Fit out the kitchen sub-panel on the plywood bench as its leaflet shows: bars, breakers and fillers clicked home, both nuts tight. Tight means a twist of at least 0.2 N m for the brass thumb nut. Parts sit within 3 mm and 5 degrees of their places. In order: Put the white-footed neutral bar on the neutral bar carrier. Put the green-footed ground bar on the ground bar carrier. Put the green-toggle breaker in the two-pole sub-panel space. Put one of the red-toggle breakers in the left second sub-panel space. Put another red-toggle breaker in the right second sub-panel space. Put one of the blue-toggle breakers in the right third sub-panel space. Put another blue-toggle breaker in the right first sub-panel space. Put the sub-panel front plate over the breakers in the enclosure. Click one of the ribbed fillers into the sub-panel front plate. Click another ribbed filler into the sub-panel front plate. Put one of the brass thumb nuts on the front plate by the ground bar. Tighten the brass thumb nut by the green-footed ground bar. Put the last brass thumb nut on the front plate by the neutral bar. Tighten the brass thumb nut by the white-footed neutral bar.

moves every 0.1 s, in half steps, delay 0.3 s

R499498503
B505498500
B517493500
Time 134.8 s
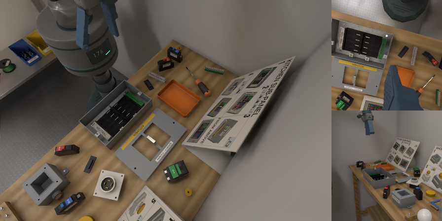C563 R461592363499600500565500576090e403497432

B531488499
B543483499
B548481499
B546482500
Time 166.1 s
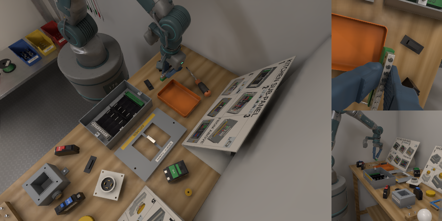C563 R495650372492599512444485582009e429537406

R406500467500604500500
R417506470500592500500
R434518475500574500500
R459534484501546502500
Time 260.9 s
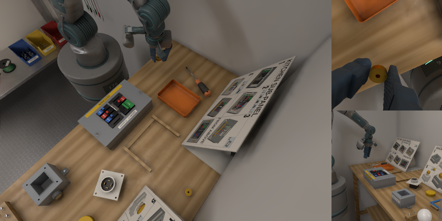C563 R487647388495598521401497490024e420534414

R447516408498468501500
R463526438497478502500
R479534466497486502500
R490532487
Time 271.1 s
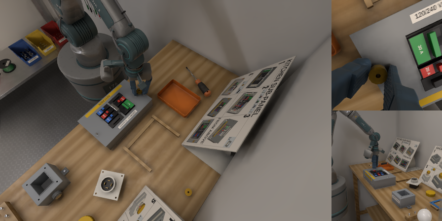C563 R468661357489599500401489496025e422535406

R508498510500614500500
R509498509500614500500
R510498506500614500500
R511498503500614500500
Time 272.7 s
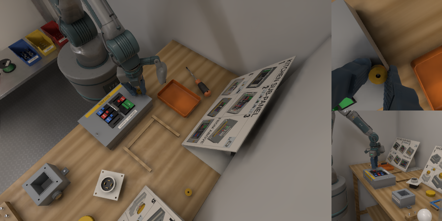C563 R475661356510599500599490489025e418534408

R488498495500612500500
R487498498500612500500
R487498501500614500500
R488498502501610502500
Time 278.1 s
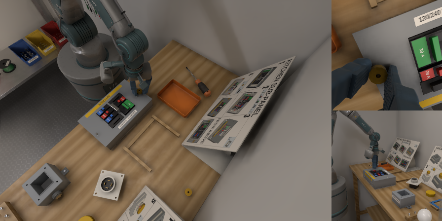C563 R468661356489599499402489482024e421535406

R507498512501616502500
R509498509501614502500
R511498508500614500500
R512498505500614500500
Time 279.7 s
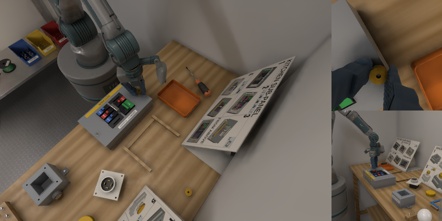C563 R475661356510600500599490491023e418534408

R489498492498616501500
R488498495498614501500
R487498498500614500500
R487498501500612500500
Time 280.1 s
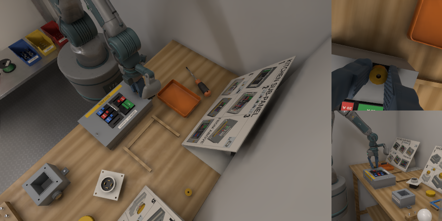C563 R473661354506600493559491420023e418534408

R488498502500594500500
R490498503498572501510
R495498503500540500500
R497498502500514500500
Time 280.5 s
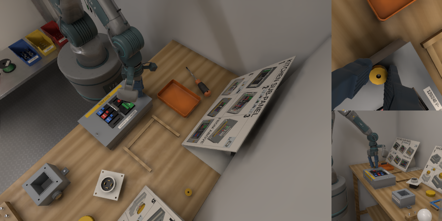C563 R471661354498600491483490402023e419534408

hold
hold
hold
hold
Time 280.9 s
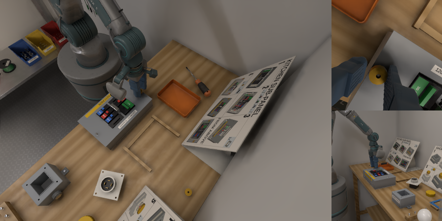C563 R470661354496600491459490409033e420534408

hold
R499500503
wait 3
R500496500500482500500
R503496496500458500500
R508496498500426500500
R513498499500400500500
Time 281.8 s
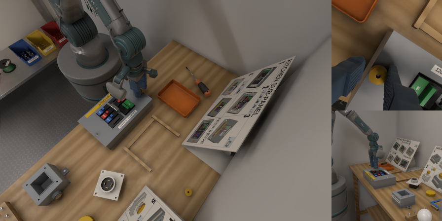C563 R470661354496599491460490409033e420534408

R515498503500386500500
R515498506500382500500
R512496509499384498500
R510496510501384497500
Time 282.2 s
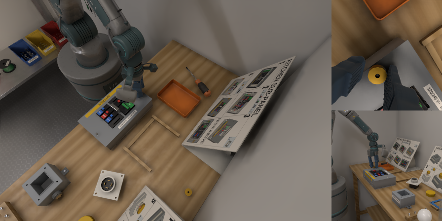C563 R472661353501600491518491402033e419534408

R506498515501384497500
R504498516502384499500
R503498517500382500500
R500498516500382500500
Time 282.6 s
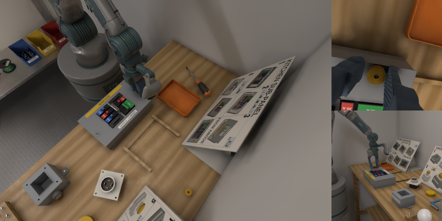C563 R475661355507600494579491440033e418534408

R494498517502384499500
R491498517502384499500
R489498513502384499500
R488498511500384500500
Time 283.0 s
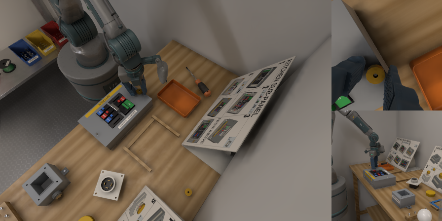C563 R475661358509600502597491521033e419534407

R484498509500384500500
R483498507500384500500
R483498503502384499500
R483498498500384500500
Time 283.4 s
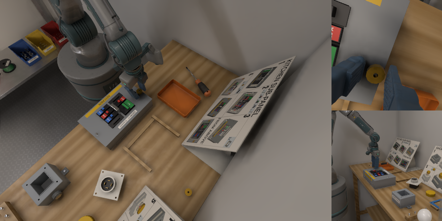C563 R473661361503599510540490591033e420535406

R482498496500384500500
R485498494500384500500
R488498491500384500500
R490498487500384500500
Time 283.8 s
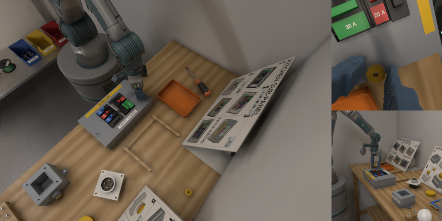C563 R470661361496599510468489594033e421535405

R492498486498384501500
R497498486498388501500
R501498490500406500500
R505498493500428500467
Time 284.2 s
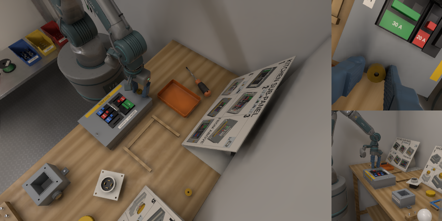C563 R468661358490599504404489527033e421535406

R503500498500460500500
hold
R501498502499500498500
hold
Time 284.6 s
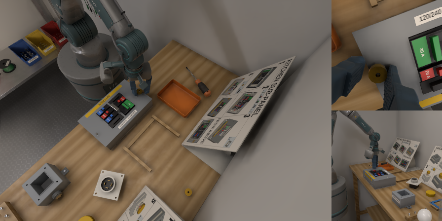C563 R468661356489599498405489470033e421535406

hold
hold
hold
R499498503500526500500
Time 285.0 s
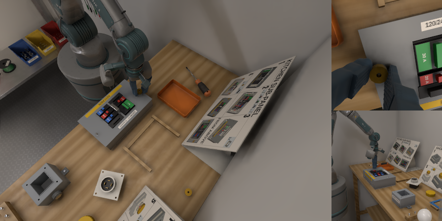C563 R468661356490599497407489464023e421535406

R499498507500556500500
R499498510500584500500
R500498512500604500500
R502498512500614500500
R505498513500614500500
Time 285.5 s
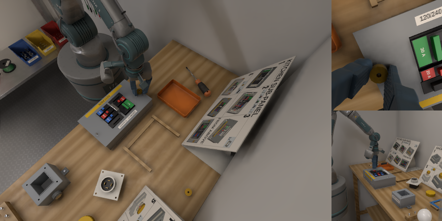C563 R468661357489599499402489482023e422535406

R506498510500614500500
R508498510501616502500
R509498509501616502500
R508498507500614500500
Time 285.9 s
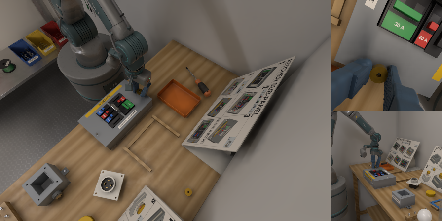C563 R469661359492599507425489565023e422535405

R509498504500614500500
R510498501500616500500
R509498500500616500500
R508498498500614500500
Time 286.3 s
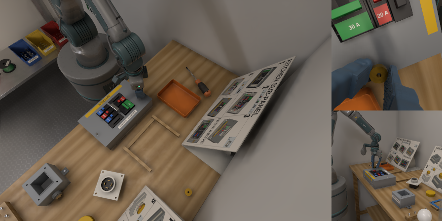C563 R472661360499599511498489599023e421535405

R507498496500614500500
R504498495500616500500
R503498494500616500500
R501498493500614500500
